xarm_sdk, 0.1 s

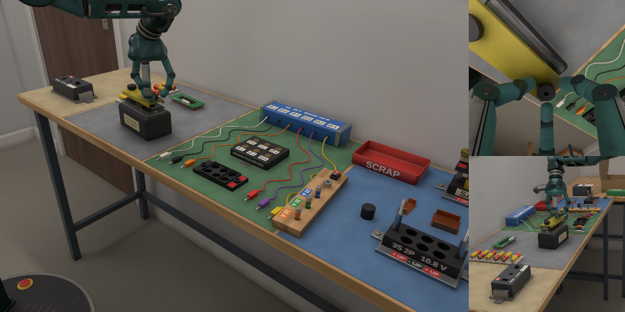R 375 360 925, 5 -2 -100, 96 -28 5, 36, tips 0 -26 153, 23 13 153, -23 13 152. Base. Camera 810 -498 1272, -21 85 -49, 97 25 2
arm.set_servo_cartesian([375.3, 360.4, 925.0, 176.9, 0.0, 73.8])
arm.set_gripper_position(207)
arm.move_thumb(0.0, -25.9, 152.7)
arm.move_index(22.9, 13.2, 152.8)
arm.move_middle(-22.9, 13.2, 152.0)
base.move(0.0, 0.0, 0.0)

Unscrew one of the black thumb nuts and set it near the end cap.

arm.set_servo_cartesian([375.1, 359.3, 924.9, 176.9, 0.0, 44.8])
arm.set_gripper_position(206)
arm.move_index(23.0, 12.7, 152.8)
arm.move_middle(-22.5, 12.8, 151.9)
base.move(-0.1, 0.0, 0.0)
